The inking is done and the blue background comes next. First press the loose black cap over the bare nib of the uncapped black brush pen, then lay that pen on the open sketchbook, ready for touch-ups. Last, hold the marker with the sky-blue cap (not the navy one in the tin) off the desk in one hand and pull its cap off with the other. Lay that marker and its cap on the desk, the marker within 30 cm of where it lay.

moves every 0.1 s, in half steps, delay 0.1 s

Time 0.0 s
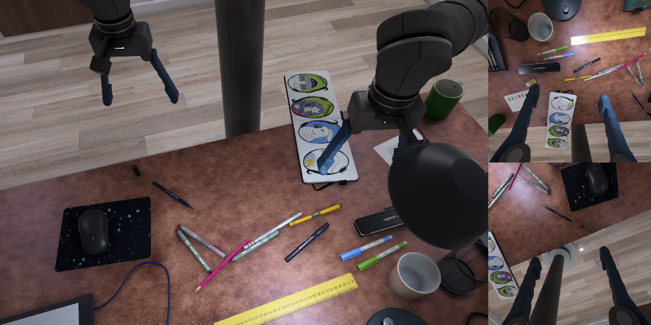C554 R446636387500600500400500495124e374579429 L554636345500600500400500495124e607586407

hold
R497502499500498500500 L490504502500498500500
R490506495497496499460 L476510505500494500460
R478512491497492499460 L448524509500486500460
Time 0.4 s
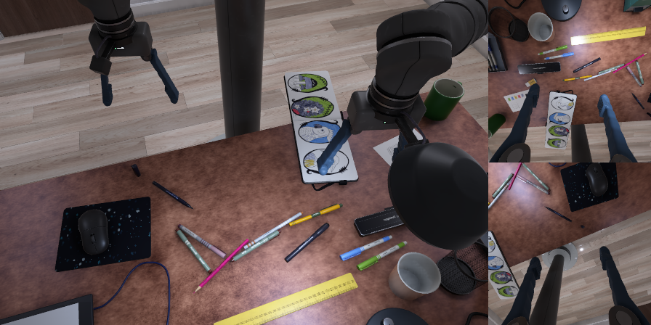C554 R446636387500600500400500494124e374579429 L553636345500600500400500495124e607586407

R465518487495488498460 L416538514500478500460
R458522484494484496460 L392550519500472500460
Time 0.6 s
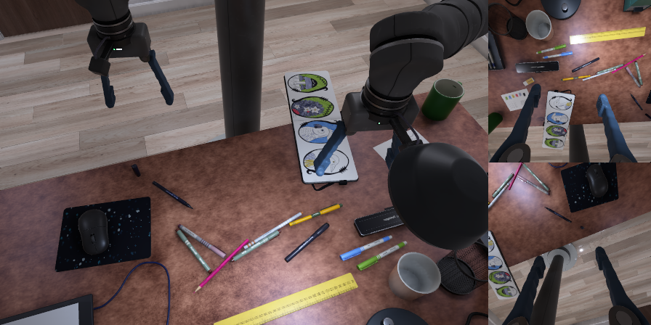C554 R445637387500600499400500493095e373580430 L551637345500600500400500492108e606587406

R453524481492482495460 L378556522500468500460
R450526480492480495473 L374558523500466500460
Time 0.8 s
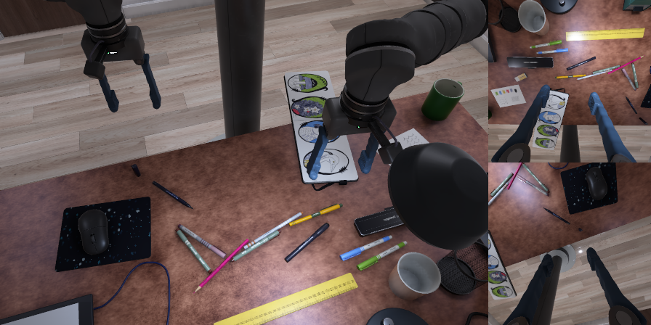C554 R442638385501600498401501489063e371582432 L542641346500600500401500485084e602588403

R450526480492480495500 L372560524500466500460e424530466
R449528478492480495500 L372560524500466500460
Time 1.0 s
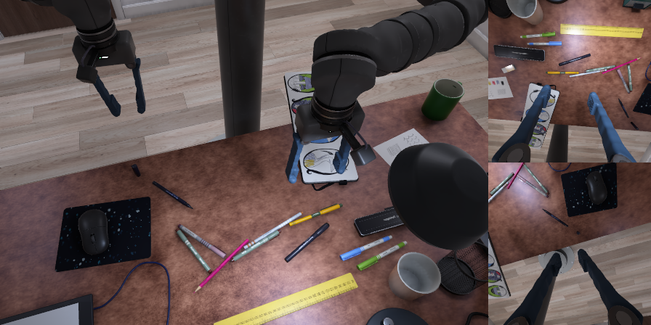C554 R438640384503600496401503483036e368585435 L532646348500600500403500475070e597589400

R449526478492480495500 L372560524498466501476
R450528480490480497500 L370558525499466503500
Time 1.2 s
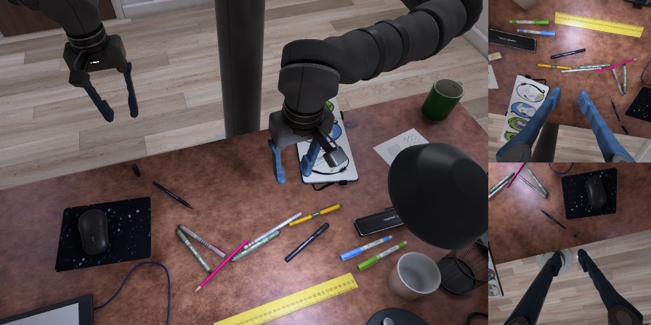C554 R434642382505600494403504478036e366588438 L522651350501600500406501466031e590592398

R450526480490480497500 L370558525499468503500
R450526480490480497500 L372558524501468502500
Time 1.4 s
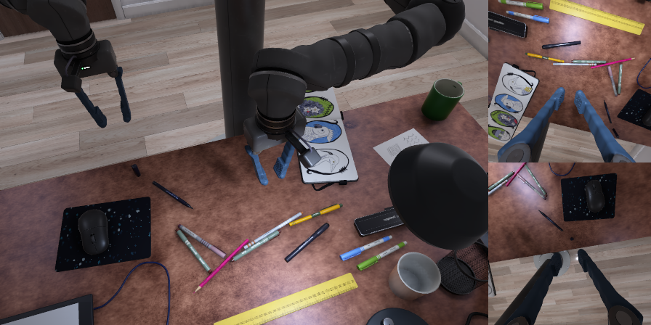C554 R430645381507599492404505472036e364591441 L512655352501600500410501457022e583594395

R450526480492480495500 L372558524500468500500e394532486
R448528481492480495500 L372558524498466501500
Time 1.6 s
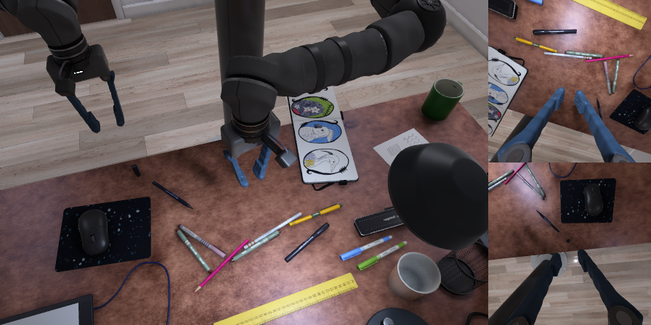C554 R427646379508599491405504468036e362593444 L504659354500600500413500451022e575596393

R449528478492480495500 L372558524498466501500
R450528480492480495500 L372560524498466501500
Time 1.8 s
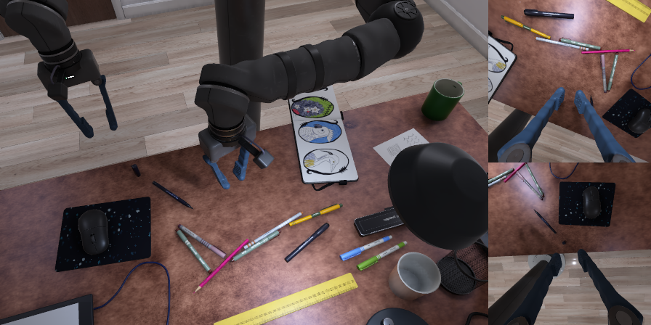C554 R422649377511599489408505461036e360595447 L491665356501600501419501441022e565598392

R450526480492480495500 L370558525498466501500
R451524482492482495500 L374558523498468501500
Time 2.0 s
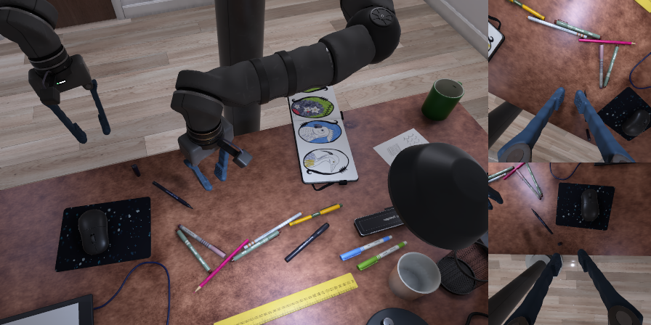C554 R418651376513598487411506456036e359597450 L481670358501600501425501434022e556600392

R451524482492482496500e490524529 L378554522498468501500
R460520483492484496500 L398548519499474503500
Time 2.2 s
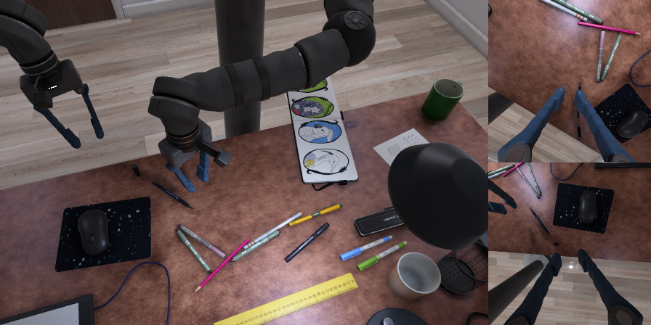C554 R413653374515598486413506451036e358599453 L470675360501600501432501427022e546602393

R470518488495488498500 L422536514499480503500
R482510492 L452522509499488503500
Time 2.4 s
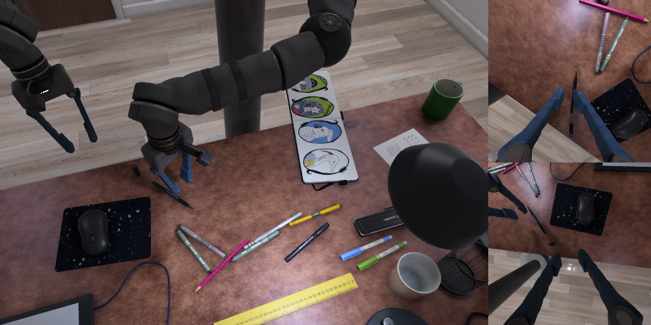C554 R410655373517597485416506446036e357601455 L461679362501600501438501421022e536604395

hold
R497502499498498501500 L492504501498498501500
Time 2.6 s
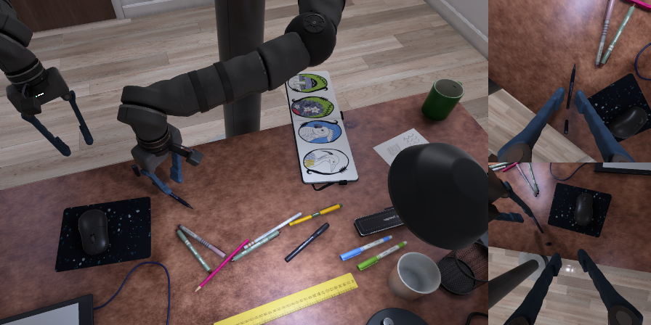C554 R408656372518597484417506444036e357602455 L456681363500600501442501419022e531605397

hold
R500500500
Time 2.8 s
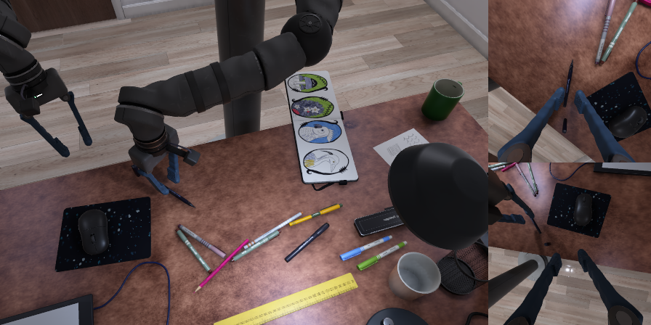C554 R408656372518597484418506444036e357602456 L455682363500600501443501418022e530605397

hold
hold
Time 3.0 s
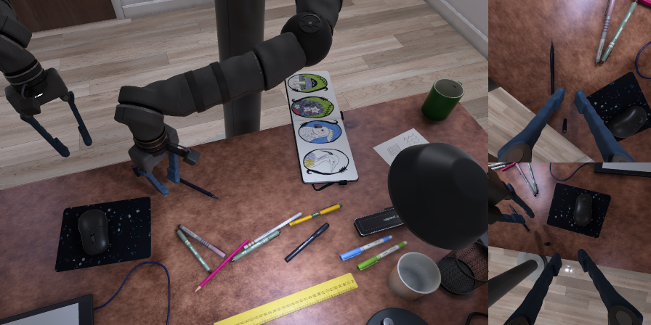C554 R407656372518597484418506443036e357602456 L455682363500600500443500418022e530605397

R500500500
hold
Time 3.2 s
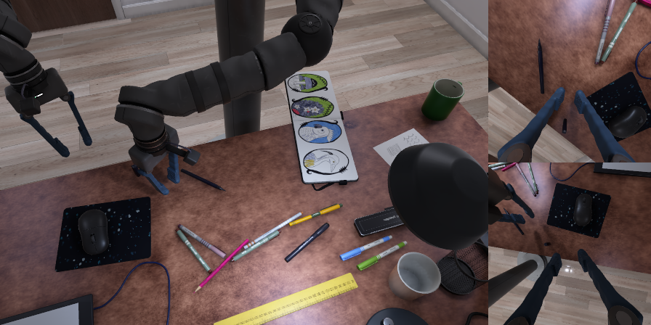C554 R407656372518597484418506443036e357602456 L455682363500600500443500418022e530605397

L509500514500502500540
L537500554500512500540
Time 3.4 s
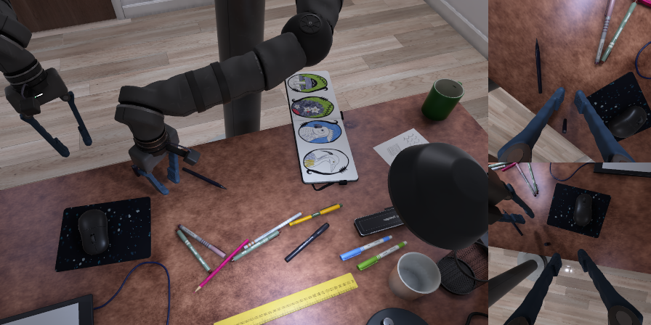C554 R407656372518597484418506443036e357602456 L455682363500600500443500418022e530605397

L567500599500524500540
L589500631500532500540
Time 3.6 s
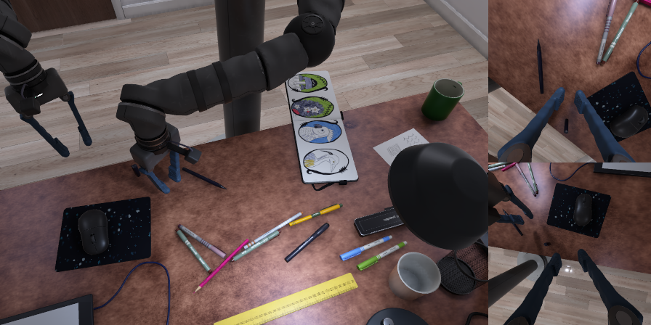C554 R407656372518597484418506443036e357602456 L455682364500600500442500418022e533606396

L608520658500538500540
L627564694502546499538e644556519
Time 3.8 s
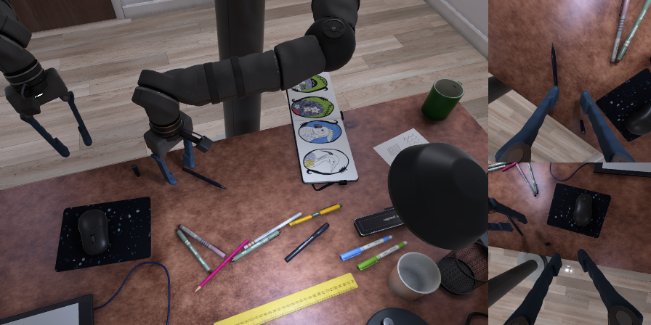C554 R408656372518597484418506443036e357602456 L463682375500600499435499424058e544607395

L620586686504544499500e621570532
L575572615
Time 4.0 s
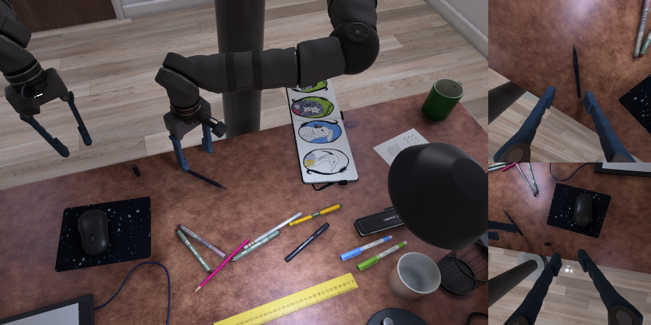C554 R407656372518597484418506443036e357602456 L472684388499600498427498432062e555609395

L523538534
L493514488
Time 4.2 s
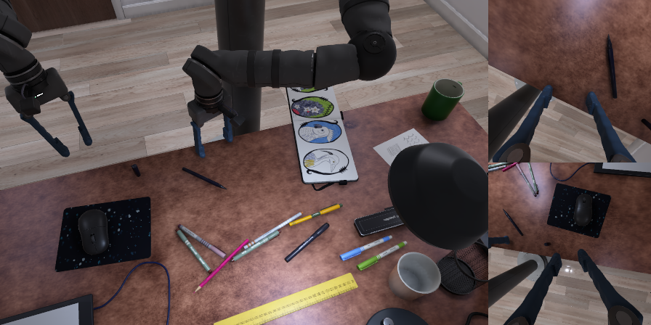C554 R408656372518597484418506443036e357602456 L480691400499600498420498439073e564616398

L489506483
L493502488500502500500
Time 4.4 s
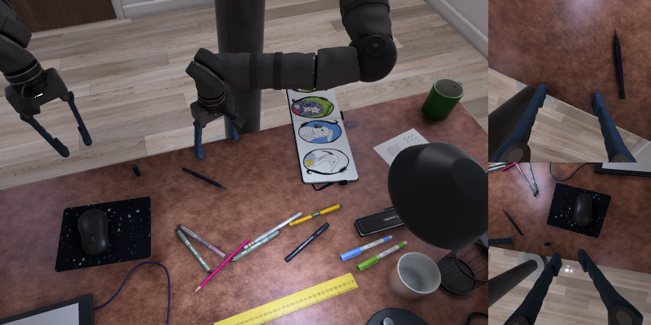C554 R407656372518597484418506443036e357602456 L481693401500600500419500442097e564616398

hold
hold
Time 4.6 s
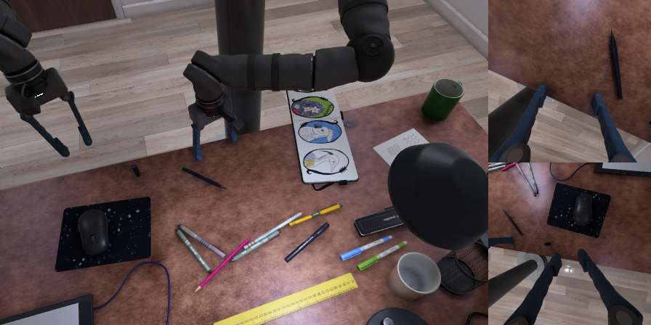C554 R407656372518597484418506443036e357602456 L480693400500600500418500442096e563616398

L499502498500500500500
hold
hold
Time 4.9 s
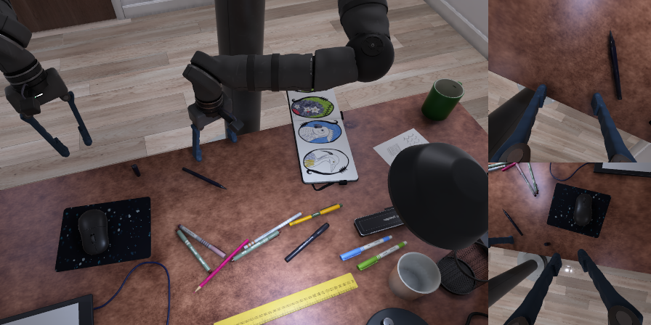C554 R407656372518597484418506443036e357602456 L480693400500600500418500443096e563616398

L499490496
L497478492500500500460
L493462481500494500460
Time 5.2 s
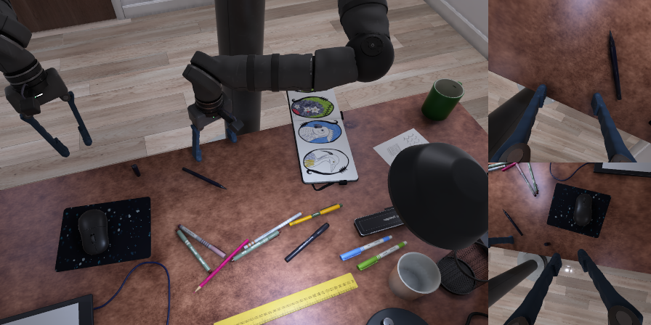C554 R407656372518597484418506443036e357602456 L480693400500600500418500443096e563616398

L488454468500488500460
L485462448500476500460
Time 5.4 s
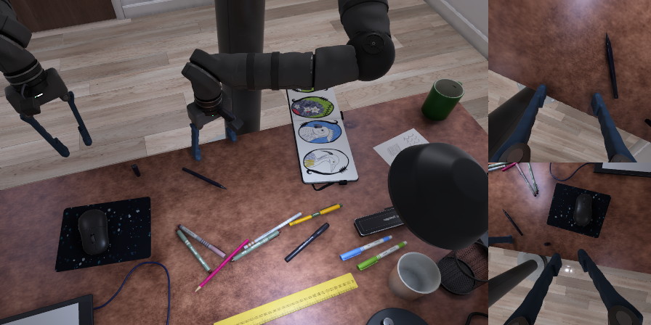C554 R407656372518597484418506443036e357602456 L479691399500600500418500442091e562614397

L483476436500464500460
L483488425500456500465
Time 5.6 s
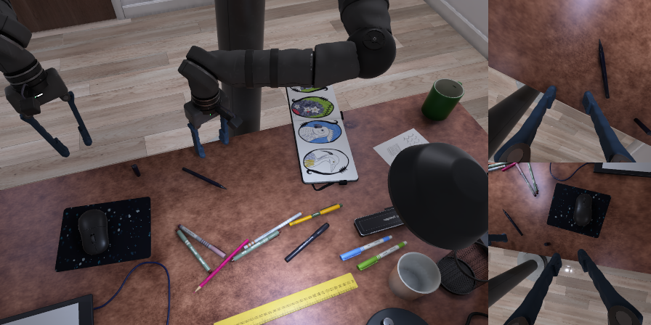C554 R407656372518597484418506443036e357602456 L479688397500600500420500439058e561612396

L482494422500454500500
L482498422500454500500
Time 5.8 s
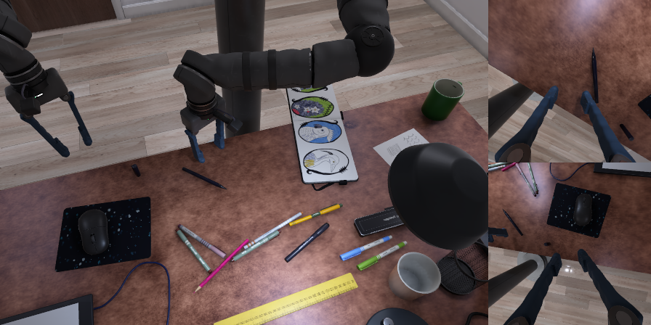C554 R407656372518597484418505443036e357602456 L477686390500600500429500429038e560610395

L482502428500458500500e466452483
L485514444498466501500e468454484
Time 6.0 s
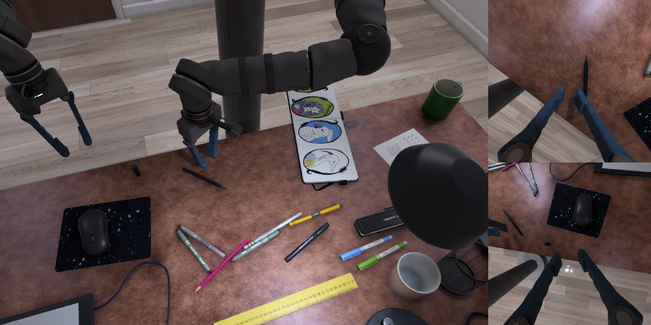C554 R407656372518597484418505443036e357602456 L476686385500600500437501423021e557609395

L492526460498478501500
L497538480498488501500
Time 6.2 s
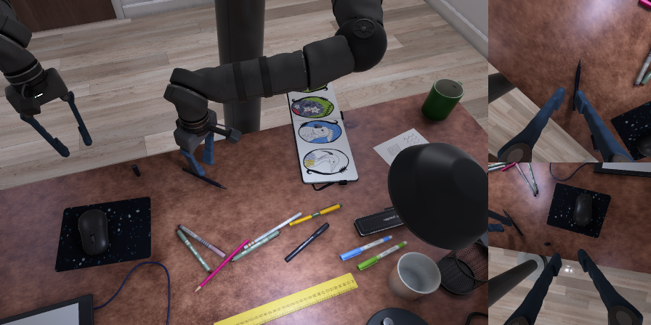C554 R407656372518597484418505443036e357602456 L474686378500600501448501414021e554604393

L501542491
L499536498
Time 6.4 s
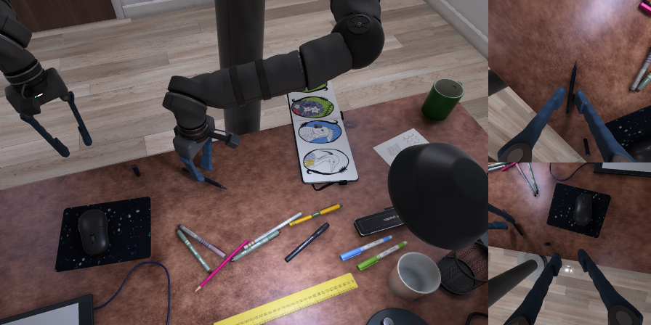C554 R407656372518597484418505443036e357602456 L474689375500600500452501412021e553604393

L499526498
hold
